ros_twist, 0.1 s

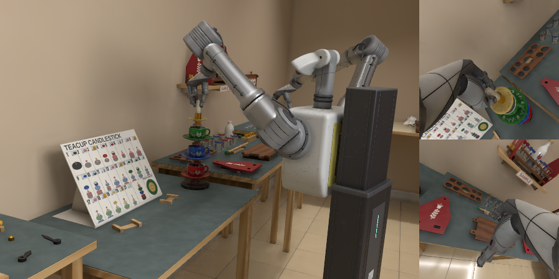R 502 -487 331, 0 0 -100, 100 0 0, 104, tips 9 -10 133, 25 112 135, 7 113 135, -11 113 131. L 649 -33 376, -3 -2 -100, -100 1 3, 13, tips 16 -34 134, 26 -62 136, 7 -63 135, -12 -46 60. Base. Camera -585 1363 570, 63 -76 -19, -76 -65 5

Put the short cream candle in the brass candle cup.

right_twist: {linear: {x: 0.000, y: 0.000, z: 0.000}, angular: {x: 0.00, y: 0.00, z: 0.00}}
right_gripper: {position: 0.104}
right_thumb: {thumb_x: 0.000, thumb_y: 0.000, thumb_z: 0.000}
right_index: {index_x: 0.000, index_y: 0.000, index_z: 0.000}
right_middle: {middle_x: 0.000, middle_y: 0.000, middle_z: 0.000}
right_ring: {ring_x: 0.000, ring_y: 0.000, ring_z: 0.000}
left_twist: {linear: {x: 0.001, y: 0.000, z: -0.008}, angular: {x: 0.00, y: 0.00, z: 0.00}}
left_gripper: {position: 0.000}
left_thumb: {thumb_x: 0.000, thumb_y: 0.000, thumb_z: 0.000}
left_index: {index_x: 0.000, index_y: 0.000, index_z: 0.000}
left_middle: {middle_x: 0.000, middle_y: 0.000, middle_z: 0.000}
left_ring: {ring_x: 0.000, ring_y: 0.000, ring_z: 0.000}
cmd_vel: {linear: {x: 0.000, y: 0.000}, angular: {z: 0.00}}
